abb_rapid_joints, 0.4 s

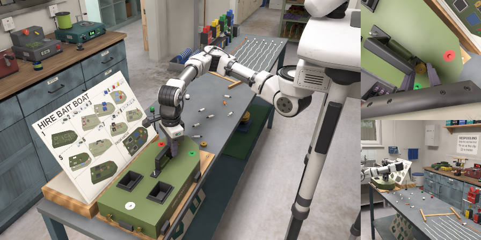R joints 19 101 -86 114 -78 89 42, 589 279 100, 0 0 -100, 80 -60 0, 30. Torso joints 630. Base. Camera 164 1028 790, 39 -74 -55, -89 -45 -2
MoveAbsJ [19.1,100.9,-86.0,113.6,-78.2,89.4,42.0], vmax, fine, tool0;
g_MoveTo 30.5;
Set_torso [629.8];
Set_base [0.0,0.0,0.0];

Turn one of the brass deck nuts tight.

MoveAbsJ [19.0,98.8,-84.6,113.3,-79.7,91.6,6.4], vmax, fine, tool0;
g_MoveTo 32.5;
Set_base [0.0,-0.1,0.0];
